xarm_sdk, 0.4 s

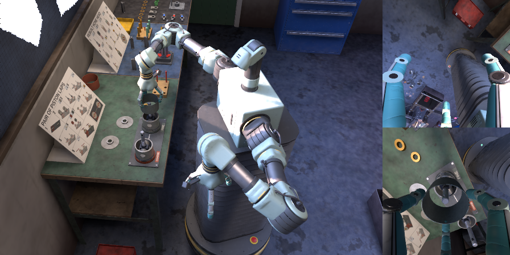R 388 -330 208, 0 0 -100, -17 99 0, 89, tips 0 -54 147, 45 25 147, -45 25 147. L 305 368 385, 0 0 -100, 72 -70 0, 142, tips 0 82 147, 71 -41 147, -71 -41 147. Base. Camera 551 954 1390, -20 -65 -73, -96 27 2
right.set_servo_cartesian([387.5, -330.3, 207.5, 179.9, -0.2, -170.1])
right.set_gripper_position(530)
right.move_thumb(0.0, -53.8, 146.7)
right.move_index(44.8, 25.4, 146.7)
right.move_middle(-45.1, 25.2, 146.8)
left.set_servo_cartesian([305.4, 367.5, 384.8, -179.9, 0.0, 45.7])
left.set_gripper_position(850)
left.move_thumb(0.0, 82.0, 146.6)
left.move_index(71.1, -41.0, 146.5)
left.move_middle(-71.1, -41.0, 146.5)
base.move(0.0, 0.0, 0.0)

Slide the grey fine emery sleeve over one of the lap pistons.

right.set_servo_cartesian([386.6, -330.8, 164.8, 179.9, -0.1, -170.1])
right.set_gripper_position(441)
right.move_thumb(0.0, -41.3, 145.9)
right.move_index(28.0, 16.2, 144.7)
right.move_middle(-28.0, 15.5, 144.8)
left.set_servo_cartesian([304.5, 367.5, 385.1, -179.9, 0.0, 45.7])
base.move(0.1, 0.0, 0.0)
